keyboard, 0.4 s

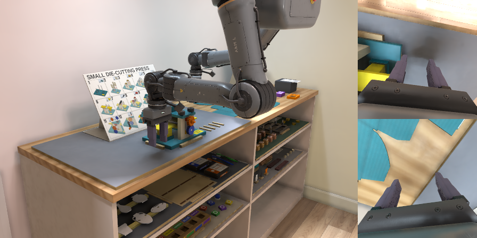R 93 410 1715, 0 100 -5, 3 -5 -100, 79. L -71 409 1068, 0 100 0, -64 1 -77, 46. Base. Camera 1307, 0 30 96, 100 0 0

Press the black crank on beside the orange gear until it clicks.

B 50 87 -0.1
